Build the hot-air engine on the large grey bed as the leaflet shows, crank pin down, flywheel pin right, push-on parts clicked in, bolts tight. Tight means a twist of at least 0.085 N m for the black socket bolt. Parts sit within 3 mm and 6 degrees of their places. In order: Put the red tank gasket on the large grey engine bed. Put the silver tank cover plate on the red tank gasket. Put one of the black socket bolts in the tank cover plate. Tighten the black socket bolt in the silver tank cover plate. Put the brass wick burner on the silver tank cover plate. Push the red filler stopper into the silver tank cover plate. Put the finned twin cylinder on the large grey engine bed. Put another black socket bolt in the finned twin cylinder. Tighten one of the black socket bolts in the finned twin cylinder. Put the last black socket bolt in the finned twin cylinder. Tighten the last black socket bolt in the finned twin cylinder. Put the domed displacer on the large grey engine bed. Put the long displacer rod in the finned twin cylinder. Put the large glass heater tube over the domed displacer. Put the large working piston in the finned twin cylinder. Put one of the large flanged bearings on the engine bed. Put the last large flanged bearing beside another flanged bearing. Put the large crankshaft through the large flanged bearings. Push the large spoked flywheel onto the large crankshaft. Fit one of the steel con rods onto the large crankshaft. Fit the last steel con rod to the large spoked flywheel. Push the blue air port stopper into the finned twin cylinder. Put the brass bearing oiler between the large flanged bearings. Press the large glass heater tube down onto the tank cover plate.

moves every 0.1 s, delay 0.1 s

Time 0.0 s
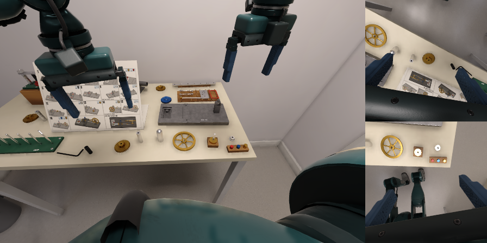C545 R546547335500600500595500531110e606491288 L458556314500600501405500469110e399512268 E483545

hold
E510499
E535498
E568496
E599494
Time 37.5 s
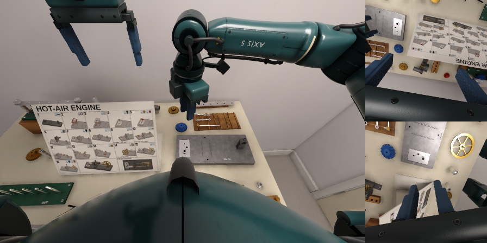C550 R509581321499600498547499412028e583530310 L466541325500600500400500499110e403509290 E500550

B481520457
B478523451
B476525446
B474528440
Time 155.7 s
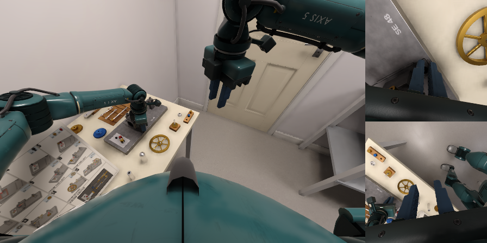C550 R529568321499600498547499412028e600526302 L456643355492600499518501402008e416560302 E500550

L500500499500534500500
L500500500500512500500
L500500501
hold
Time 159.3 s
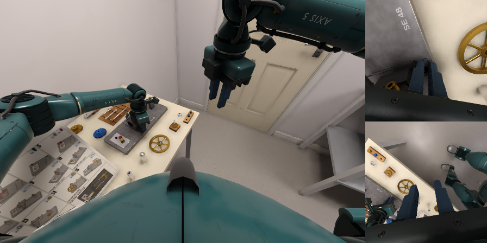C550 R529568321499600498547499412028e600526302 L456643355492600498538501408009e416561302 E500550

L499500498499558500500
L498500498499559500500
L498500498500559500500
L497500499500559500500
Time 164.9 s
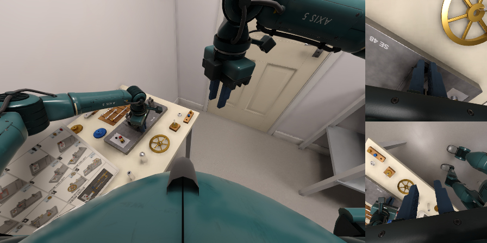C550 R529568321499600498547499412028e600526302 L456643354492600502473500404008e414560302 E500550

L498500499499559500500e492492498
L498500500500550500510
L499500502500509500505
L501500502500465500500
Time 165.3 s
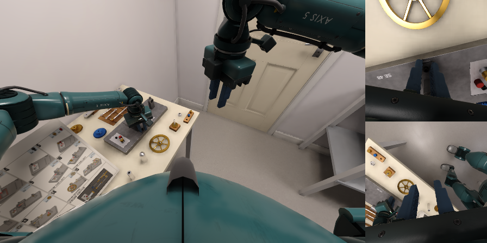C550 R529568321499600498547499412028e600526302 L455642354495600507415499447018e411557300 E500550

L503500502500445500500
L502500502500442500500
L501500503501441500500
L500500503501442501500
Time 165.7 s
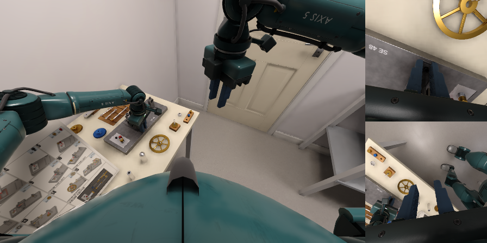C550 R529568321499600498547499412028e600526302 L456642355492600501480500402013e414559301 E500550

L500500503501442501500
L499500502501449500487
L499500500500491500500
L500500498500536500500
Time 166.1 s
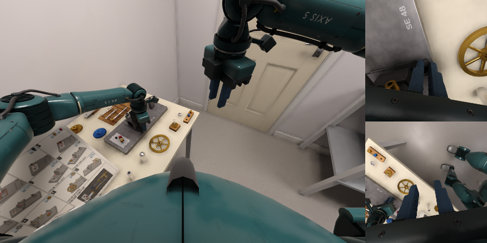C550 R529568321499600498547499412028e600526302 L456642356493600497552501414009e416561302 E500550

L500500497500555500500e495492500
L499500497499559500500
L499501498499559500500
L498501499499558500500
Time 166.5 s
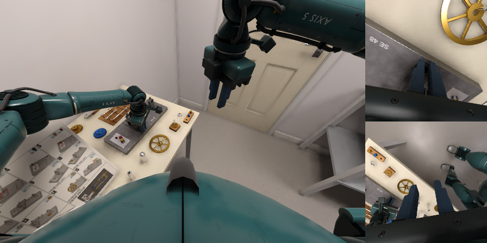C550 R529568321499600498547499412028e600526302 L456643354492600502472500404007e414559302 E500550

L498501499499558500500
L498501500500550500510
L500501502500509500506
L502501502500465500500
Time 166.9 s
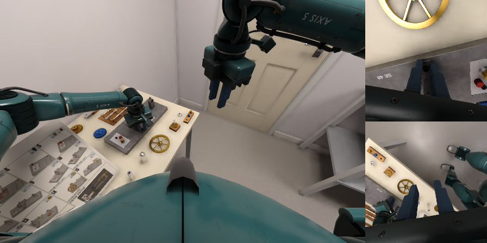C550 R529568321499600498547499412028e600526302 L455643354495600507415499447017e411557300 E500550

L503500502500445500500
L501499502501441500500
L501500503501441500500
L500500503501442500500
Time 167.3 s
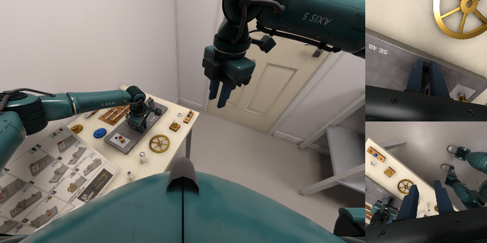C550 R529568321499600498547499412028e600526302 L456643355492600502480500402013e414559301 E500550

L500500503500441500500e507502503
L499500502500450500486
L500500500500492500500
L501500498500536500500
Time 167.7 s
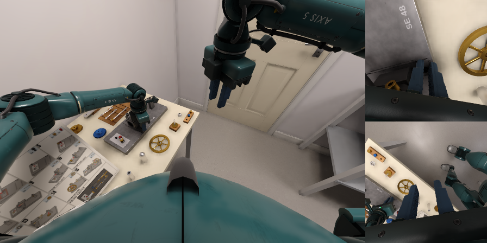C550 R529568321499600498547499412028e600526302 L456643355493600496551500414009e417560302 E500550

L500500498500555500500
L500500498500558500500
L499500498500558500500
L498500498499559500500
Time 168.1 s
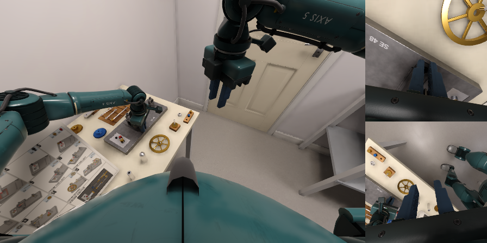C550 R529568321499600498547499412028e600526302 L456643354492600502473500404009e414559302 E500550

L498500499499559500500
L498500500500550500510
L500500502500508500505
L501500502500465500500
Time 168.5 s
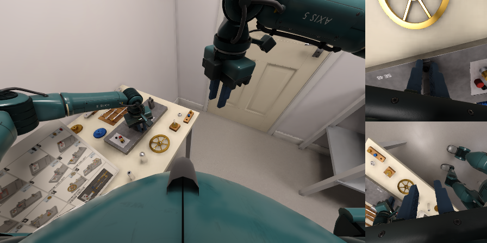C550 R529568321499600498547499412028e600526302 L455643354495600507415499448017e411557300 E500550

L502500502500445500500e509502504
L502500502501441500500
L501500503501442500500
L500500503500442500500
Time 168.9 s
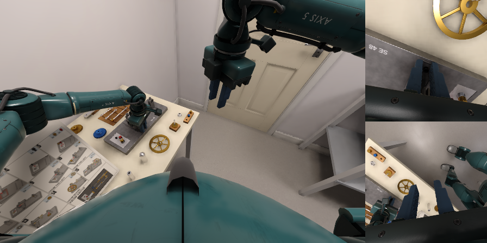C550 R529568321499600498547499412028e600526302 L456643355492600502480500402014e414559302 E500550

L499500503500442500500
L499500502501449500486
L500500500501491500500
L501500498500536500500
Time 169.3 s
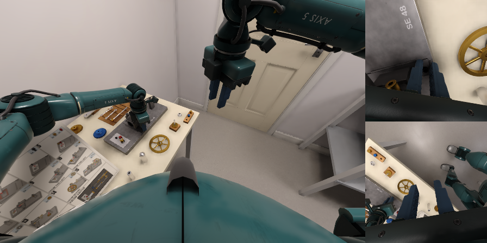C550 R529568321499600498547499412028e600526302 L456643356493600497552501415009e416561302 E500550

L500501498499556500500
L500501498499559500500
L499500498500559500500
L498500498500558500500
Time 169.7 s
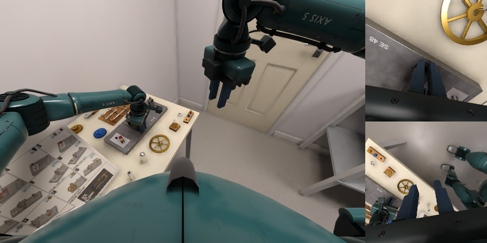C550 R529568321499600499547499412028e600526302 L456643354492600502473500404007e414560302 E500550

L498500499499559500500e492491498
L498500500499555500500
L499500501500534500500
hold
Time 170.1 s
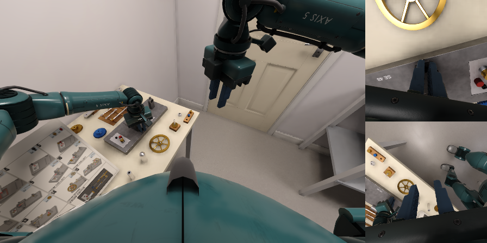C550 R529568321499600498547499412028e600526302 L455642353495600506411499454007e411556301 E500550

L500500502501502500500
hold
L501500502500496500510
L502500503501475500506
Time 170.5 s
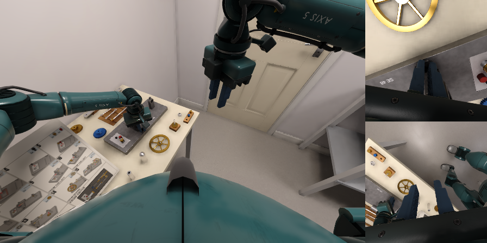C550 R529568321499600498547499412028e600526302 L455642353496600506409499458008e410556300 E500550

L502501503501452500500
L502500503501443500500
L501500502500442500500
L501500503501442500500
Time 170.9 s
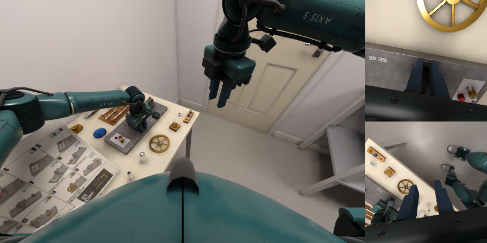C550 R529568321499600498547499412028e600526302 L456642354492600503459500409013e413558301 E500550

L500500503501442500500
L500500503501441500500
L500500502500449500486
L500500500500491500500
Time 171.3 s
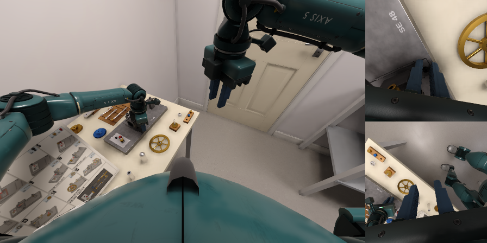C550 R529568321499600498547499412028e600526302 L456642356493600497544501410013e416560302 E500550

L500500498500536500500
L500500497500555500500
L499500498500559500500e494491500
L498500498499559500500
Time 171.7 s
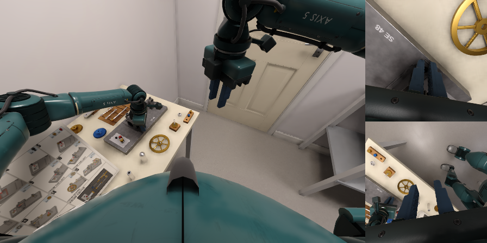C550 R529568321499600498547499412028e600526302 L456642355492600501495500400008e415560302 E500550

L498500499499558500500
L497500499500558500500
L497500500500550500510
L499500502500509501505
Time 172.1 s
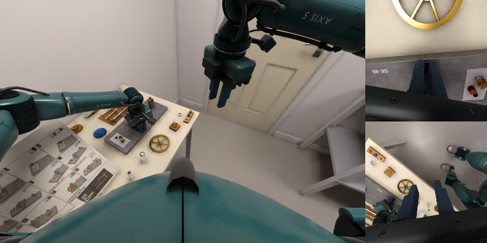C550 R529568321499600498547499412028e600526302 L455642353495600506420499441008e411557301 E500550

L501500504501464501500
L503501502500445500500
L502500502500441500500
L501500503501441500500
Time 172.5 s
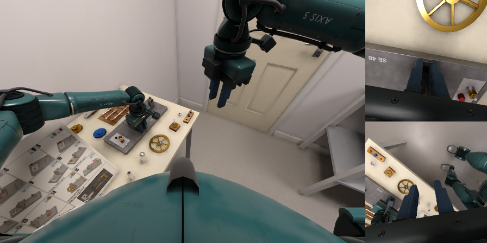C550 R529568321499600498547499412028e600526302 L456643354492600503458499409013e413558301 E500550

L500500503501442500500
L500500503501442500500
L500500502500450501487
L500500500500491500500
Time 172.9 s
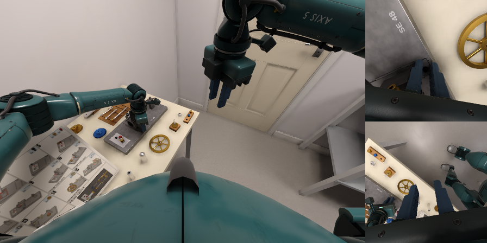C550 R529568321499600498547499412028e600526302 L456642356492600497544501410013e416561302 E500550

L500500498500536500500
L500500497500555500500e495492500
L499500498499558500500
L498500498499558500500
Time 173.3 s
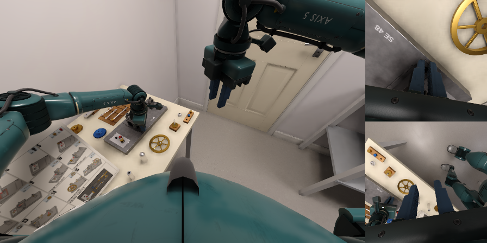C550 R529568321499600498547499412028e600526302 L456643355492600501495500400007e415560302 E500550

L498500499500558500500
L497500499500558500500
L498500500500550500510
L499500502500509500506
